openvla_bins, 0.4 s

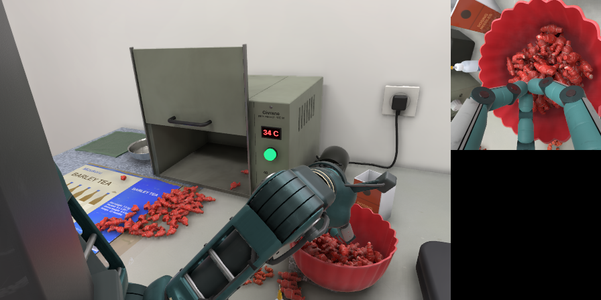R 184 134 544, 37 56 74, -44 81 -39, 3, tips 0 -6 152, 10 6 152, -9 5 153. Camera 441, -7 -92 -40

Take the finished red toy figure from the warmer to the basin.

129 144 135 128 128 128 0 128 128 128 130 129 129 126 128 128
